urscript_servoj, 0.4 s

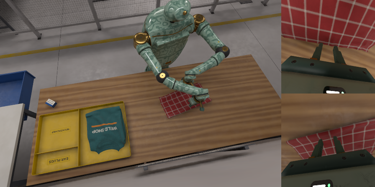R joints 84 -2 -75 45 103 -109 -96, 603 -11 77, 1 1 -100, -5 -100 -1, 35. L joints 95 11 -100 95 114 -95 111, 439 -8 74, -1 0 -100, -5 -100 0, 35. Torso joints 288. Base. Camera 811 -525 1137, -40 14 -91, 39 92 -3
servoj([1.4724, -0.0430, -1.3024, 0.7897, 1.8052, -1.9057, -1.6777]) # right
rq_move(174) # right
servoj([1.6546, 0.1884, -1.7440, 1.6626, 1.9827, -1.6614, 1.9396]) # left
rq_move(174) # left
set_torso([0.288])
set_base([0.000, 0.000, 0.0000])

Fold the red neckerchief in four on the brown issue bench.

servoj([1.4384, -0.0408, -1.3074, 0.7803, 1.7648, -1.8627, -1.7167]) # right
servoj([1.6106, 0.1660, -1.7571, 1.6183, 1.9351, -1.6359, 1.9247]) # left
set_base([0.000, 0.000, -0.0002])
